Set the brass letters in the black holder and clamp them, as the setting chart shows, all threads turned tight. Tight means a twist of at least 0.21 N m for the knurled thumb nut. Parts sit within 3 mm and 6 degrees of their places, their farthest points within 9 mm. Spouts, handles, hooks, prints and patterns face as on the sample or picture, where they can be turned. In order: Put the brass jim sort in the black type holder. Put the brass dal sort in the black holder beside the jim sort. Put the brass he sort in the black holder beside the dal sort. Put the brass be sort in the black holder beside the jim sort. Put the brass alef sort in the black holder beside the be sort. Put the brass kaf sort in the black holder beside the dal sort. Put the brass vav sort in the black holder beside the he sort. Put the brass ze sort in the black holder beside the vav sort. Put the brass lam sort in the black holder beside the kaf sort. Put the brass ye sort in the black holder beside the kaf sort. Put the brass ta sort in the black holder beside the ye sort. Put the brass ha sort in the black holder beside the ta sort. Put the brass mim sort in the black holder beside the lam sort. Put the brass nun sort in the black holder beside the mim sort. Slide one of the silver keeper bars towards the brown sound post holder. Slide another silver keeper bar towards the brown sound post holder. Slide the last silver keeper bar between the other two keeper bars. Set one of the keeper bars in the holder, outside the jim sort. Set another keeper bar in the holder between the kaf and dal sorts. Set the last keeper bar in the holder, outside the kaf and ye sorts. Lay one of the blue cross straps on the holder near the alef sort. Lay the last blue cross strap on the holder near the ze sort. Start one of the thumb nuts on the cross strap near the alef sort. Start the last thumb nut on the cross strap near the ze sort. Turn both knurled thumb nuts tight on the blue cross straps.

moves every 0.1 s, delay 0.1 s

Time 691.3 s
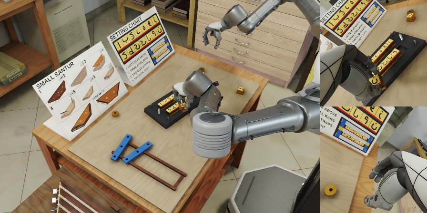C545 R566723590500600501432500573040t514523634i526579635m507579635r489543571e663658612 L528731491501600499550499413020t515468634i526432636m507431635r489454560e531657384

L525499557501486501500t501478493e479514571
L523499551501487501500t501477492e485512566
L520501542501489500500t501477492e492510559
L514507528500493500500t501477492
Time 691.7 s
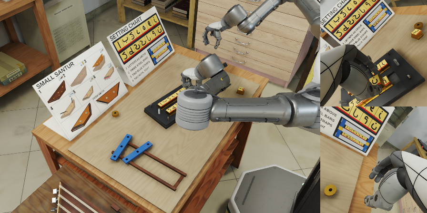C545 R566723590500600501432500573040t514523634i526579635m507579635r489543571e663658612 L537732513501600500565499424020t515468634i526432636m507431635r489454560e524661411

L508512515500496501500t501477492
L504513505t501477492
L501509500t501477492
L500504498501500500500t501477492
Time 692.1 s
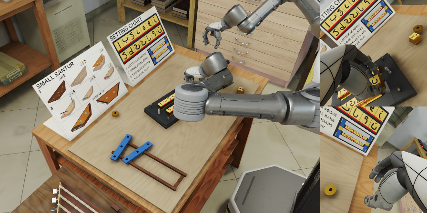C545 R566723590500600500432500573040t514523634i526579635m507579635r489543571e663658612 L539737518500600499568500427020t515468634i526432636m507431635r489454560e524666418

Lt501477492
L501499499t501477492
Lt501477492
Lt501477492
Lt501477492
L500499498t501477492
L500499497t501477492
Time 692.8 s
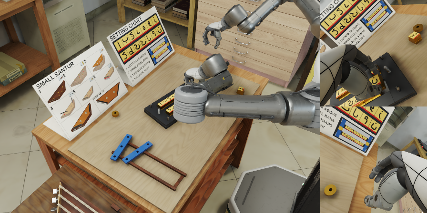C545 R567723590500600500432500573040t514523634i526579635m507579635r489543571e663658612 L539738518500600500568500427020t515468634i526432636m507431635r489454560e524667418

Lt501477492
L501499498t501477492
Lt501477493
Lt501477493
L500499499t502477492
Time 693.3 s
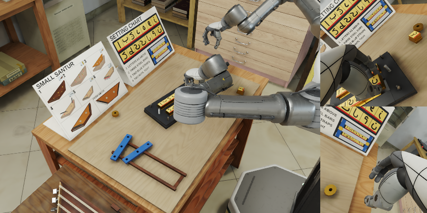C545 R567723590500600500432500573040t514523634i526579635m507579635r489543571e663658612 L539738517500600500568500427020t515468634i526432636m507431635r489454560e524667417

L500501500500498500500t502477492
L500502500500496500500t502477492
L501503500t502477492
L501504499t502477492
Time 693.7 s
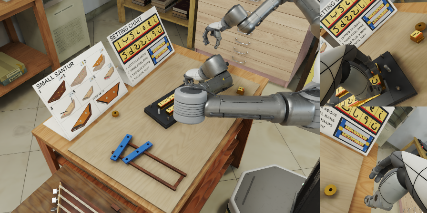C545 R566723590500600500432500573040t514523634i526579635m507579635r489543571e663658612 L539739518500600500571500429020t515468634i526432636m507431635r489454560e523668418

L500505499t502477492
L500504498t502477492
L500504498t502477492
L500504498t502477492
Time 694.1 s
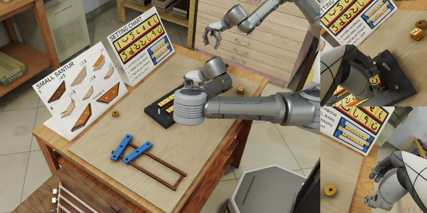C545 R566723590500600500432500573040t514523634i526579635m507579635r489543571e663658612 L539742517500600500571500429020t515468634i526432636m507431635r489454560e523670418

L500504499t502477492
L500504499t502477493
L500504499t502477493
L501504499t502477492
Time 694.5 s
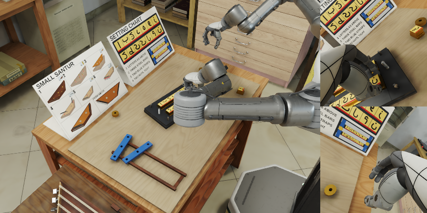C545 R567723590500600500432500573040t514523634i526579635m507579635r489543571e663658612 L538744517500600500571500429020t515468634i526432636m507431635r489454560e523672418

L501504499t502477492
L500503499t502477492e499500502
Lt502477492
Lt502477492
